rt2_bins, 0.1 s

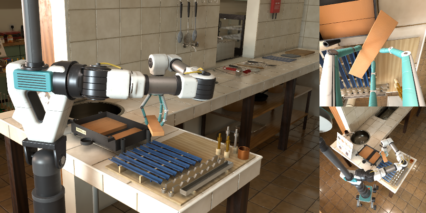R 487 -320 133, 1 0 -100, 40 -92 0, 58, tips 0 -45 199, 25 17 199, -25 17 199. Base. Camera -1114 -669 743, 93 20 -31, 21 -98 2

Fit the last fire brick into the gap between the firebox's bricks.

0 129 142 128 129 128 114 193 128 128 128 128 128 128 128 128 128 128 128 128
